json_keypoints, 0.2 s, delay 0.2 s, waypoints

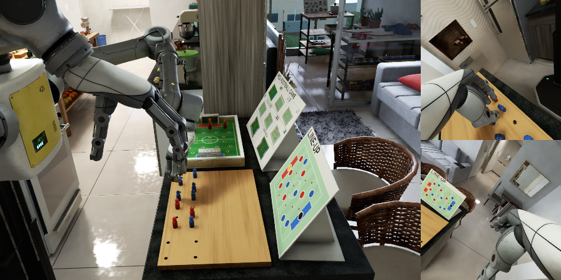R 519 -475 483, 0 0 -100, 100 0 0, 104, tips 9 -10 133, 25 112 135, 7 113 135, -11 113 131. L 502 43 107, -1 0 -100, 29 96 0, 22, tips 15 -32 134, 26 -70 135, 6 -69 135, -11 -43 71. Base. Camera 642 -943 730, -2 89 -45, 100 0 -5
{"right": {"points": [519.5, -474.7, 603.0, 457.3, -474.7, 483.2, 581.0, -474.8, 482.9], "thumb": [8.8, -10.0, 133.1], "index": [24.9, 112.2, 134.9], "middle": [6.5, 112.7, 135.3], "ring": [-11.4, 113.1, 131.3]}, "left": {"points": [503.1, 42.9, 226.7, 508.4, 63.3, 106.7, 496.1, 23.4, 106.7], "thumb": [15.4, -31.5, 134.1], "index": [26.1, -69.6, 135.3], "middle": [6.4, -69.3, 135.1], "ring": [-10.7, -43.4, 71.2]}, "base": [0.0, 0.0, 0.000]}

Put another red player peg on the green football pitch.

{"right": {"points": [519.3, -474.2, 603.0, 457.3, -474.1, 483.1, 581.0, -474.2, 482.9]}, "left": {"points": [498.5, -18.2, 204.7, 507.0, 0.3, 84.6, 490.0, -37.7, 84.8], "thumb": [15.7, -31.0, 134.2], "index": [26.0, -70.4, 135.3], "middle": [6.3, -69.4, 135.1], "ring": [-10.7, -43.9, 69.7]}, "base": [-0.2, 0.3, 0.001]}
